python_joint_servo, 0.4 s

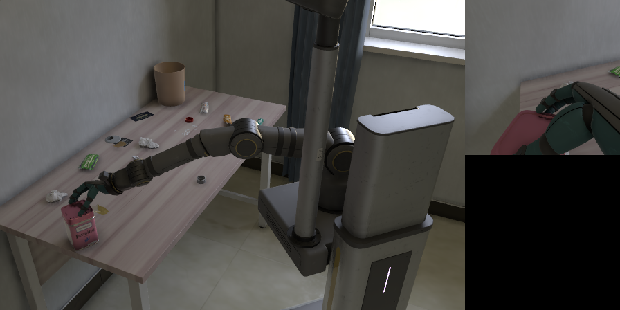R joints -73 73 -5 44 -45 5 121, 292 700 119, -26 76 -59, 96 28 -5, 62, tips 17 -5 105, 19 66 105, 4 73 105. Torso joints 491. Camera -853 657 942, 80 -30 -52, -35 -94 1
arm.servo_j([-1.269, 1.275, -0.083, 0.772, -0.777, 0.090, 2.104])
arm.gripper.move(0.062)
arm.move_thumb(0.017, -0.005, 0.105)
arm.move_index(0.019, 0.066, 0.105)
arm.move_middle(0.004, 0.073, 0.105)
torso.move(0.491)

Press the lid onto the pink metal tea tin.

arm.servo_j([-1.267, 1.330, -0.075, 0.722, -0.777, 0.103, 2.098])
arm.gripper.move(0.047)
arm.move_thumb(0.013, 0.010, 0.107)
arm.move_index(0.018, 0.061, 0.105)
arm.move_middle(0.004, 0.067, 0.104)
torso.move(0.490)
